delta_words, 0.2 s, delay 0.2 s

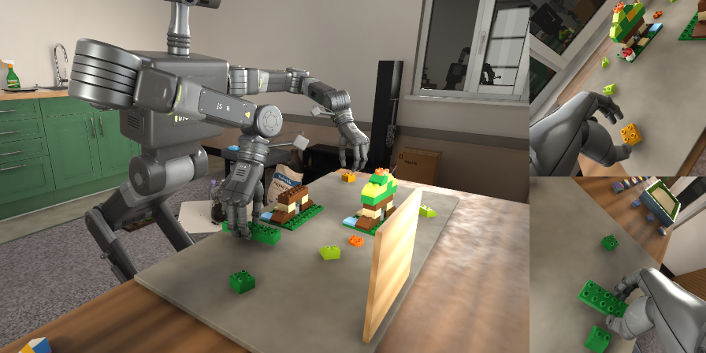R -29 326 657, 10 98 16, -50 19 -84, 26, tips 15 27 124, 24 68 125, 7 68 125, -10 41 57, -22 41 51. L 280 313 1080, 0 100 0, -50 0 87, 41, tips 15 -18 124, 24 -74 125, 6 -74 125, -10 -40 66, -22 -40 59. Base. Camera 1117, 0 31 95, 100 -1 0

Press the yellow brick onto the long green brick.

R right 29 up 49 away 42 ccw 26 close 15t504531488i498483495m499484494r499501499l501500500 L right 0 open 1t500500500i500500500m500499500r500500500l500500500 B500500500
